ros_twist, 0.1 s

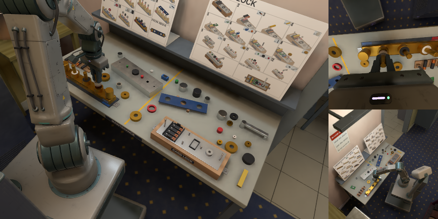R 435 135 96, 0 0 -100, 23 97 -1, 15. Base. Camera -171 -319 745, 65 15 -75, 34 -94 11

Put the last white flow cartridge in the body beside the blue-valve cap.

twist: {linear: {x: -0.003, y: -0.003, z: -0.005}, angular: {x: 0.00, y: 0.00, z: 0.00}}
gripper: {position: 0.000}
cmd_vel: {linear: {x: 0.000, y: 0.000}, angular: {z: 0.00}}
